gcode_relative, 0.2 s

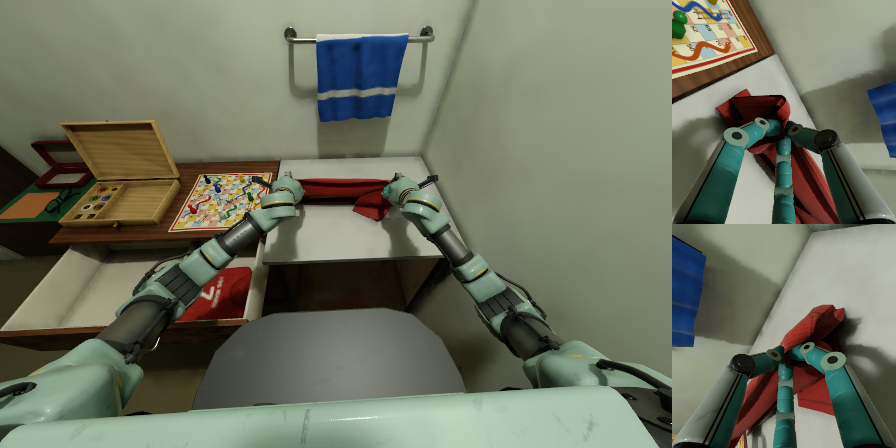R 682 -230 306, 91 1 -42, -42 0 -91, 3, tips 0 -4 146, 9 8 146, -9 8 145. L 704 117 306, 91 0 -42, 42 1 91, 4, tips 0 6 147, 9 -6 146, -10 -7 147. Base. Head -3 50. Camera 103 -5 804, 64 -3 -77, -5 -100 0

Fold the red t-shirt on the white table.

T1 G91 G1 X-6.2 Y0.3 Z-6.2 A0.0 B-0.6 C0.0 S44.8
T2 G91 G1 X-6.2 Y0.2 Z-6.2 A0.0 B0.0 C0.0 S47.9
